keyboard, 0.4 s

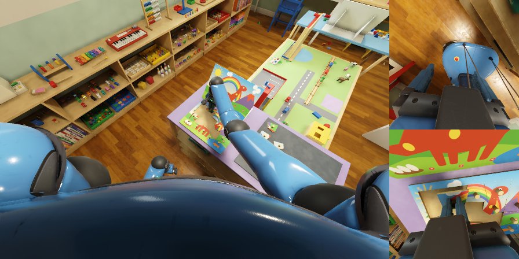R 119 741 551, 0 100 0, 78 0 -62, 12. L -169 854 141, 0 100 0, 99 0 -11, 94. Base. Camera 1580, 0 89 46, 100 0 0

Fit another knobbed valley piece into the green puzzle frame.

R> d1 f24 s1 x12
